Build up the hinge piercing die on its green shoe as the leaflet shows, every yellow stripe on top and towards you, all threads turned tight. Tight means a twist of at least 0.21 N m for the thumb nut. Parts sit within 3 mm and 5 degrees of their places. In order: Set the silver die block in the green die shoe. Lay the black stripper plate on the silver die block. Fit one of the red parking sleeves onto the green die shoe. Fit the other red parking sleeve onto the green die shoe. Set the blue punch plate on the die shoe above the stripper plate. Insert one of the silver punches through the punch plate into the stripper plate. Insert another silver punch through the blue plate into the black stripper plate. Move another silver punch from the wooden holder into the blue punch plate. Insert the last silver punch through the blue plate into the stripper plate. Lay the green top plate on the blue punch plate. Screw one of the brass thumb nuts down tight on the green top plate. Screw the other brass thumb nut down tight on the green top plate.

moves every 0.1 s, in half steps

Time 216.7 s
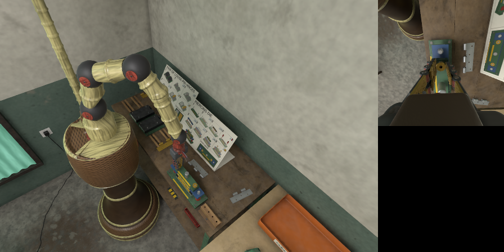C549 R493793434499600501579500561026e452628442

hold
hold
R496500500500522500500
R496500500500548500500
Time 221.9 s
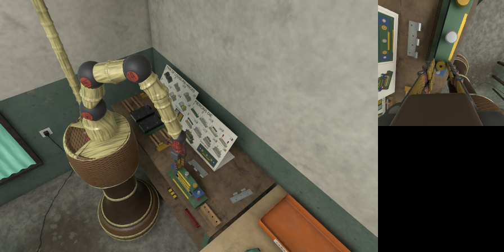C549 R493794434499600501454501411034e453628442

R498496502500384500500
R498498502500382498500
R496498500500382498500
R496498500500384498500
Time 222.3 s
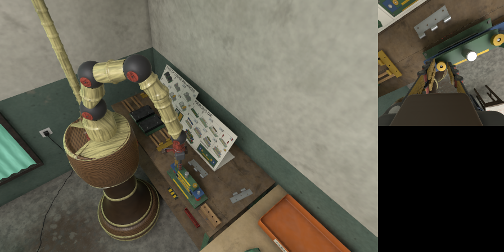C549 R493794434499600501533501406034e453628442

R496496500500384498500
R496496500500382498500
R498496500500382498500
R498498502500382498500
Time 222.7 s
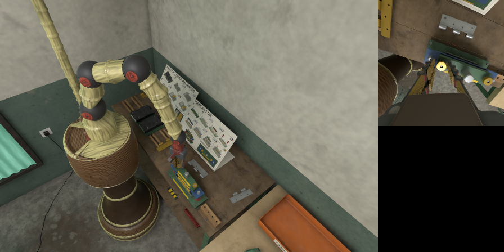C549 R493794434499600501591501459034e452628442

R498498502500384498500
R498496502500384498500
R498496500500384498500
R498496500500382498500
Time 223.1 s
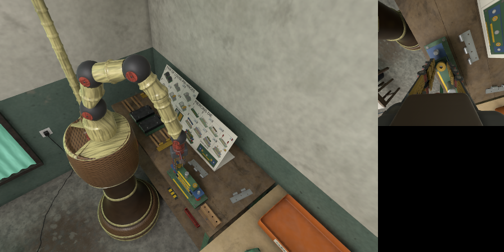C549 R493794434499600502593500537034e452628442

R496496500498386498500
R498496500498404498500
R496496502500430500500
R498496502500462500500
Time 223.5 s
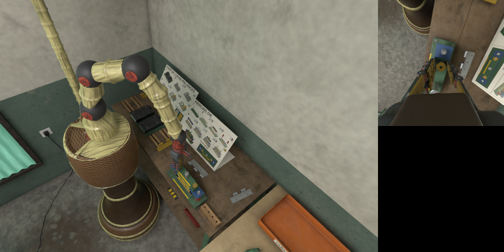C549 R493794434499600501555500584034e451629442

R498496500500486500500
hold
R496498500500500500466
hold
hold
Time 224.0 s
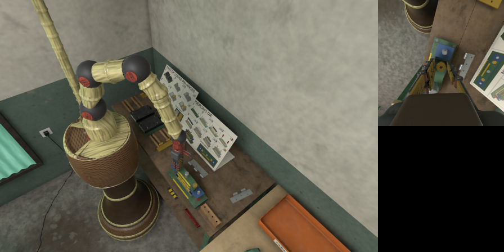C549 R493794434499600501553500585034e452629442

hold
hold
hold
hold
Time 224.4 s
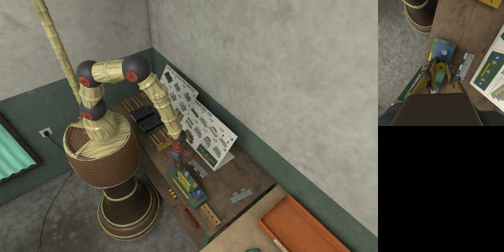C549 R493794434499600501553500585026e452629442

hold
R498496500500504500500
R498496500500524500500
R498496500500548500500
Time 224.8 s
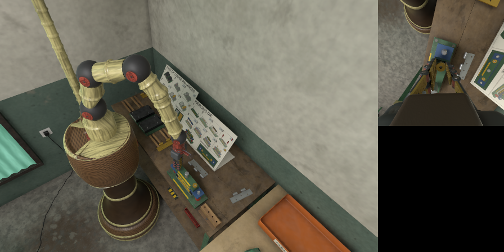C549 R493794434499600501557500582026e452629442

R498496500500578500500
R496496500500602500500
R496496500500616500500
R496496500500618502500
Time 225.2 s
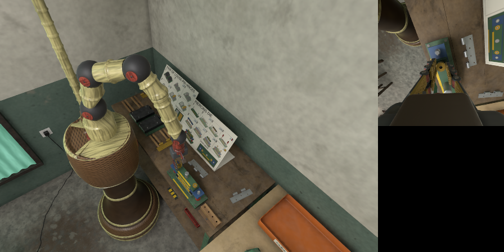C549 R493794434500600501595500532026e452628442

R496496500500618502500
R496496500500618502500
R494496500500618502500
R494496500500618502500
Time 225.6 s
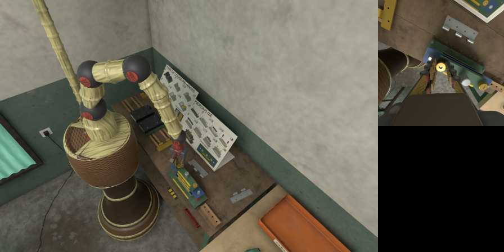C549 R493794434500600501588501453026e452628442

R494496500500618502500
R494496500500618504500
R492496500500618504500
R492496502500618502500
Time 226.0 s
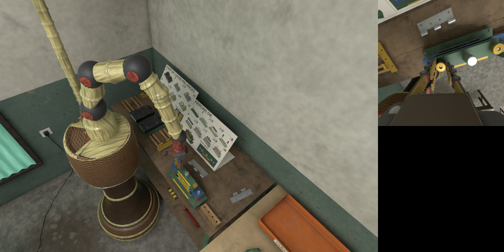C549 R493794433499600501527501404026e452628442

R492496502500618502500
R492496502502618502500
R492496502502618502500
R492496504500618502500
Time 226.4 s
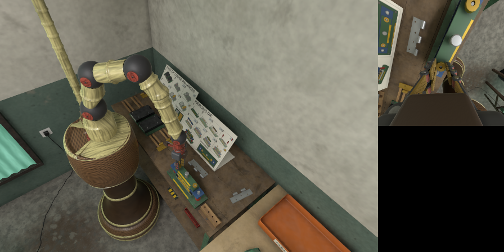C549 R493794433500600501458501409026e452628442

R494496504500618502500
R494496504502618502500
R494496504502620502500
R494496504500620502500
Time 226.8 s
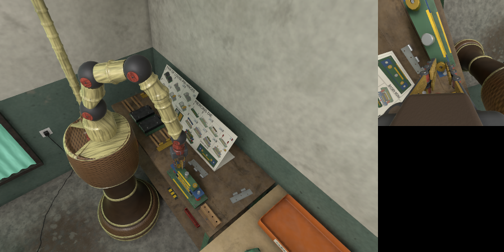C549 R493794433499600501402500478026e453628442

R496496504500618502500
R496496504500618502500
R496496504502618502500
R496496504502618502500
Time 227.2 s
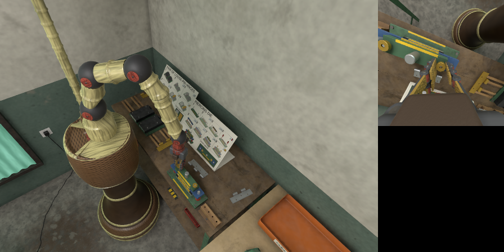C549 R493794433499600501417499556026e453628442

R496496504502618502500
R498496502500614502500
R498496502500596502500
R498496502500572500510
